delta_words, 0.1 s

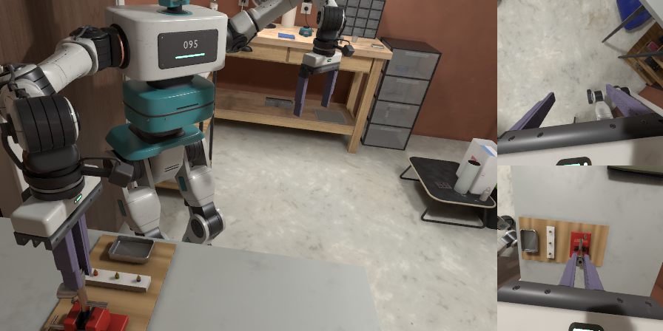R -220 458 379, 0 100 0, -13 0 -99, 17. L 238 401 1025, 0 100 0, -73 0 -69, 128. Camera 629, 5 52 85, 99 -10 0

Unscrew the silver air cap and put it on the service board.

R right 0 ccw 25 close 17
